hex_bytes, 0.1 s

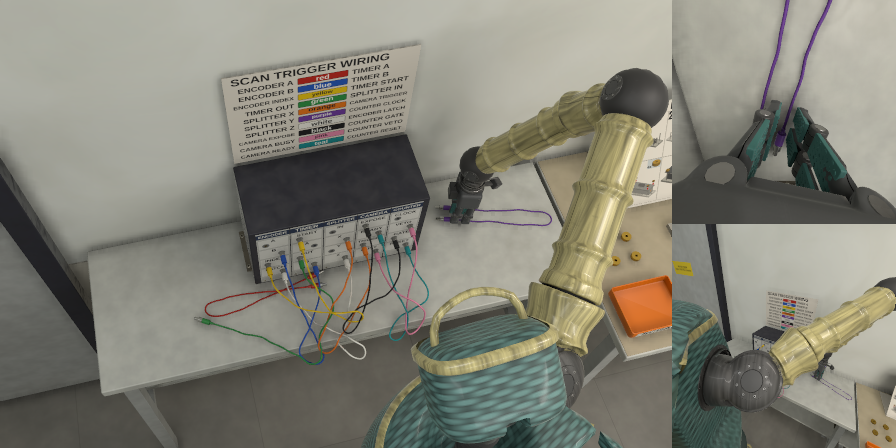R 383 1697 996, -1 100 -1, -3 -1 -100, 19. Base. Camera 1729, 3 87 49, 100 -3 0

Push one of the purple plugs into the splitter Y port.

807800832800800800D37800800800
